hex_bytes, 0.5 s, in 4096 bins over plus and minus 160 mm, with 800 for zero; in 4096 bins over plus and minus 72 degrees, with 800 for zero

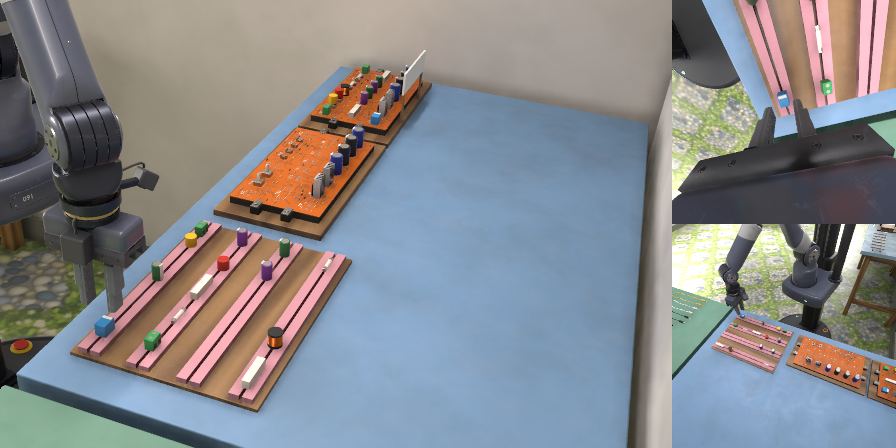R -256 631 832, 0 100 0, 94 0 -34, 28. Base. Camera 696, 3 52 85, 100 -6 0

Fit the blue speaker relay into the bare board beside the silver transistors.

8007FB89F80180080EBDC800800800
